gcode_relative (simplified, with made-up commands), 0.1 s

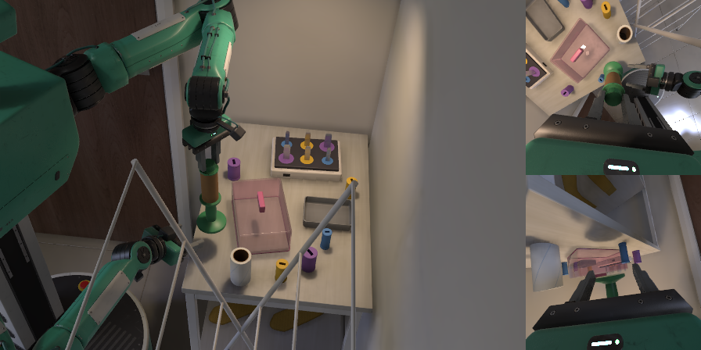R 400 222 90, 12 87 -47, -99 14 1, 70. L 427 291 322, 1 0 -100, -29 -96 0, 31. Base. Camera 1033 -545 1334, -33 61 -72, 86 51 3

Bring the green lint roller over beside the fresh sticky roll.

T2 G91 G1 X-2.5 Y-2.3 Z-21.6 A0.0 B-0.1 C-6.1 S0.3
